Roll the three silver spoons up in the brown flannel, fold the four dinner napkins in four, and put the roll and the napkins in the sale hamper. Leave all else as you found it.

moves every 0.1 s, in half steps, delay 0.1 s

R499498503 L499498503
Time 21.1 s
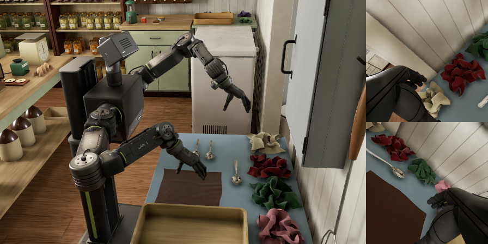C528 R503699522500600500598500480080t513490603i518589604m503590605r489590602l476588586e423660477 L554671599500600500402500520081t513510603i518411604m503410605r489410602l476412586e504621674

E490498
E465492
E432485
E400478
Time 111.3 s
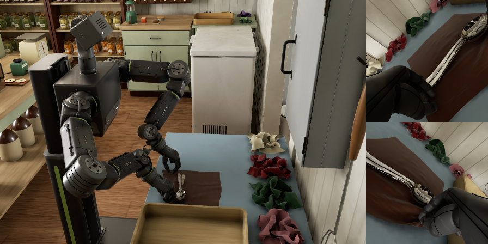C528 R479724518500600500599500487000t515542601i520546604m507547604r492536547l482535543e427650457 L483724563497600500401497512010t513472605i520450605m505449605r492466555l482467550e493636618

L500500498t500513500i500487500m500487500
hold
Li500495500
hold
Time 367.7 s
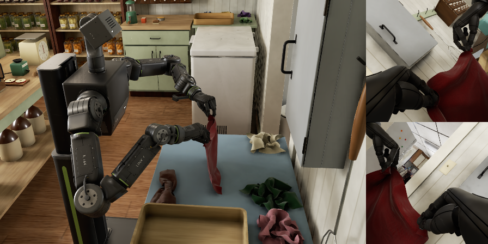C528 R515667529553581527572441536000t511536605i519538604m503544606r491536547l482535543e426682468 L525668575537581455449558563000t512461605i521461605m502460605r492464546l482465542e482649684

R461468463505500491500 L461470467491500493500
R459472463505500491500 L459472467491500493500
R459474465503500492500 L459474467493500493500
R459476467503500492500 L459476467493502495500
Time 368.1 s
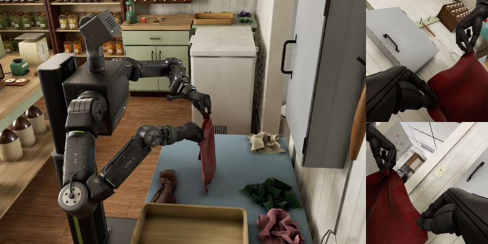C528 R510663523556578529570437534000t511536605i519538604m503544606r491536547l482535543e416678463 L519663570540578451451563560000t512461605i521461605m502460605r492464546l482465542e484651681

R464480468503500494500 L464478470493500495500
R466482470503500494500 L466482474
R473488475 L473486479496500497500
R479490481e465484494 L478490483
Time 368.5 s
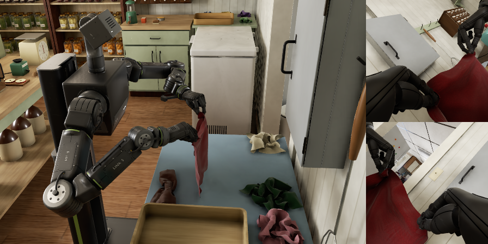C528 R504660518559575530567434533000t511536605i519538604m503544606r491536547l482535543e407674461 L514660565542575449453566558000t512461605i521461605m502460605r492464546l482465542e487653677

R486494488e479488495
hold
hold
hold
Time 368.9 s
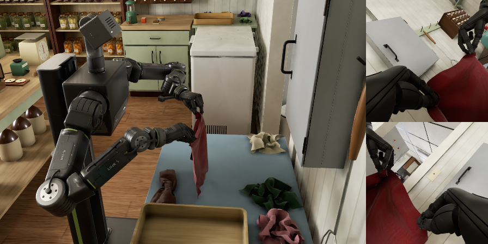C528 R503659516560574530567433533000t511536605i519538604m503544606r491536547l482535543e402672461 L512659563542575448453567558000t512461605i521461605m502460605r492464546l482465542e488655674

hold
hold
hold
L498500502
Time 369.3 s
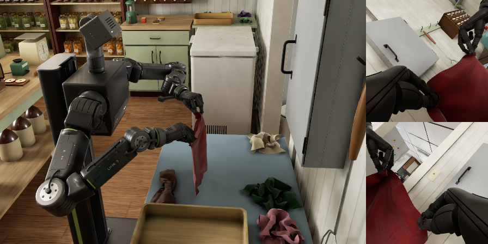C528 R502659516560574530567433533000t511536605i519538604m503544606r491536547l482535543e402672461 L512659563542575448453567558000t512461605i521461605m502460605r492464546l482465542e488655674

hold
L499500504
hold
hold
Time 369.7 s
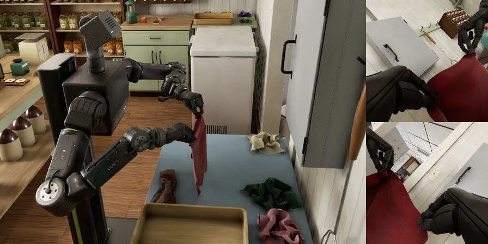C528 R502659516560575530567433533000t511536605i519538604m503544606r491536547l482535543e402672461 L512659564542575448453567558000t512461605i521461605m502460605r492464546l482465542e488655675

hold
hold
hold
hold
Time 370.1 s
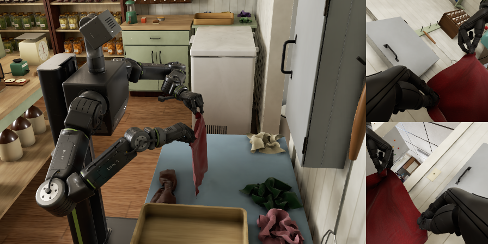C528 R502659516560574530567433533000t511536605i519538604m503544606r491536547l482535543e402672461 L512659564542575448453567558000t512461605i521461605m502460605r492464546l482465542e488655675

hold
hold
hold
hold
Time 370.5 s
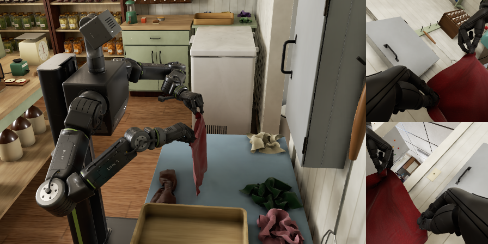C528 R502659516560574530567433533000t511536605i519538604m503544606r491536547l482535543e402672461 L512659564542575448453567558000t512461605i521461605m502460605r492464546l482465542e488655675

hold
hold
hold
hold
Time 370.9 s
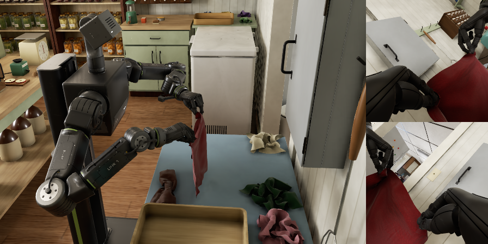C528 R502659516560574530567433533000t511536605i519538604m503544606r491536547l482535543e402672461 L512659564542575448453567558000t512461605i521461605m502460605r492464546l482465542e488655675

hold
hold
hold
hold
hold
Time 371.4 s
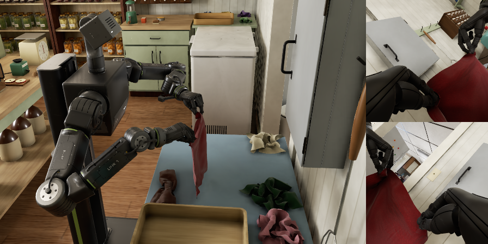C528 R502659516560574530567433533000t511536605i519538604m503544606r491536547l482535543e402672461 L512659564542575448453567558000t512461605i521461605m502460605r492464546l482465542e488655675

hold
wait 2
R500500498 L502502500500498500500
R501500494 L504506499502494500500
R507500489498500500500 L510512499502492502500e507502489
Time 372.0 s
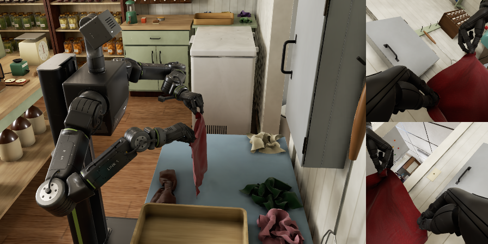C528 R503659516560574530567433533000t511536605i519538604m503544606r491536547l482535543e402672461 L512659564542575448453567558000t512461605i521461605m502460605r492464546l482465542e488655675

R512500486498500502500 L516516496502490502500e508502487
R518502486497500504500 L520518495503492504500e506506487
R523504487 L524522495504494503500e506506487
R529508488497500504500 L530526496504496503500e505504489
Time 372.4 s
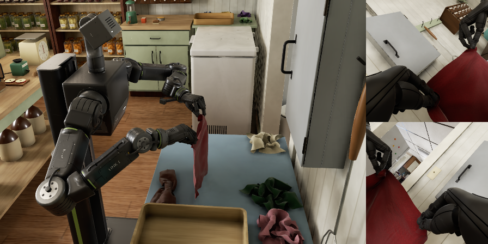C528 R505659514558576529568435534000t511536605i519538604m503544606r491536547l482535543e403670460 L515662563543576451450565557000t512461605i521461605m502460605r492464546l482465542e489655673

R537516491497500506500 L538528495506496503500
R545524492495500509500 L544532496507498505500
R553534491495500509500 L552536495507500507500
R559540490493500509500 L556540497507500507500
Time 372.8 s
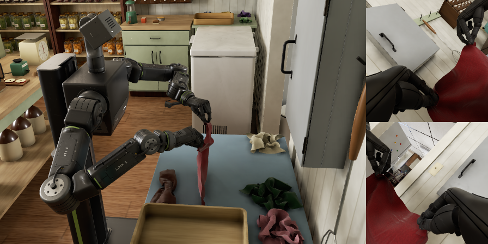C528 R511662512556578528570438535000t511536605i519538604m503544606r491536547l482535543e407666457 L521666562542578455447562558000t512461605i521461605m502460605r492464546l482465542e490656671

R561546490493500509500 L558540496509500507500
R561546490493500511500 L558542496509500507500
R561546492495500511500 L558542494509500509500
R561546492495500511500 L558544494509500509500
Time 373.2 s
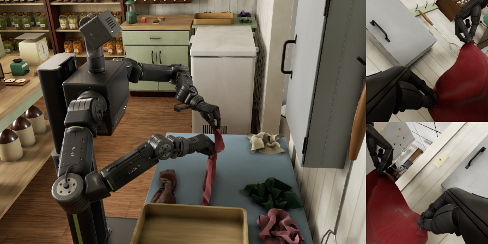C528 R520669510551582526573443537000t511536605i519538604m503544606r491536547l482535543e416666457 L530673561539582458445557561000t512461605i521461605m502460605r492464546l482465542e491656669

R562546494495500509500 L558544494507500507500
R560548496493500509500 L558546494507500507500
R560548496493502509500 L556548493507500507500e516492472
R558548496493500511500 L556548493509498507500e518492467
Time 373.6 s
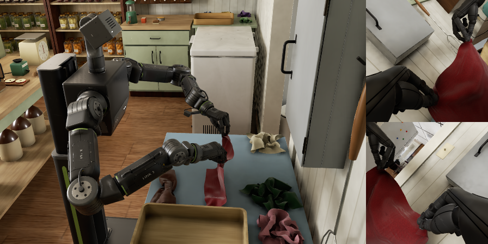C528 R530677509547585524576448539000t511536605i519538604m503544606r491536547l482535543e425670460 L539680560535585462442552563000t512461605i521461605m502460605r492464546l482465542e493656666

R556548497495500511500 L554548493509498507500
R554550495495500511500 L554548493509498507500
R554552495495500511500 L552550493509500507500
R554554493493502511500 L552552493509500507500
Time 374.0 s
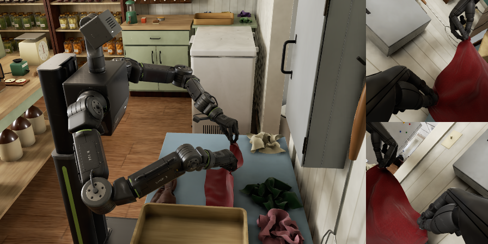C528 R538685508542588522579453540000t511537605i519538604m503544606r491536547l482535543e433674464 L547688559532589466440547565000t512461605i521461605m502460605r492464546l482465542e495655661

R554554493493502511500 L553554491509500509500
R554556493493502511500 L553554491509500509500
R552554493493500509500 L551554491509500509500
R548552494493500509500 L545550492509500507500
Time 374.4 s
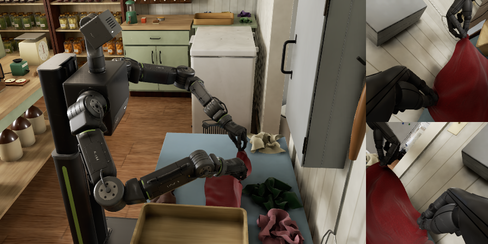C528 R547694507536591519582459541000t511537605i519538604m503544606r491536547l482535543e441677469 L555697557527592470438540568000t512461605i521461605m502460605r492464546l482465542e498654655

R542546495493500509500 L542546495507500505500
R534538496 L534538496507500505500
R526528497497500506500 L526530497
R514518500
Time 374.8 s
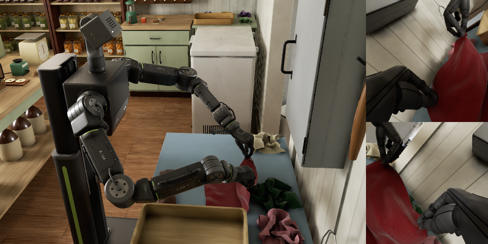C528 R553701505532593516583464542000t511537605i519538604m503544606r491536547l482535543e448678474 L562704556524594474437535569000t512461605i521461605m502460605r492464546l482465542e500653648

L506506499
hold
hold
hold
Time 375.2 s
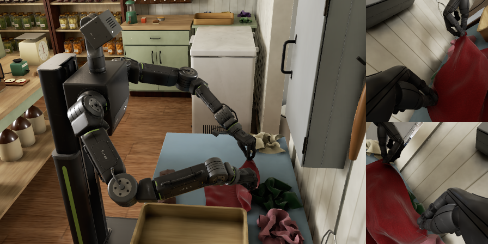C528 R555703505531594516584466542000t511537605i519538604m503544606r491536547l482535543e450678475 L563706556523594475437534569000t512461605i521461605m502460605r492464546l482465542e501653645

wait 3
R492494503 L490494503
R486488504498498500500 L482490504502500502500e501490506
R477484507498494502500 L471488506502502502500e500486514
R469482510496492503500 L460486505503504504500
R461484511497490504500 L452488504503504504500
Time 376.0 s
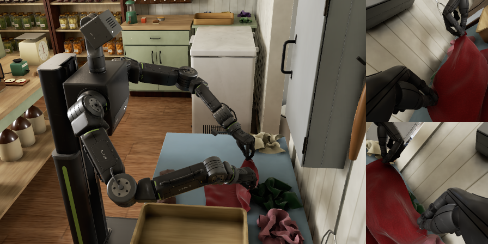C528 R553702506530594516584466543000t511537605i519538604m503544606r491536547l482535543e449678474 L562705557523594475437534570000t512461605i521461605m502460605r492464546l482465542e501652647

R457488512497490504500 L450490506505504505500
R453494512497492506500 L448494507505504505500
R449502511495492509500 L446500505507506507500
R443510513493492509500 L444506505509506507500
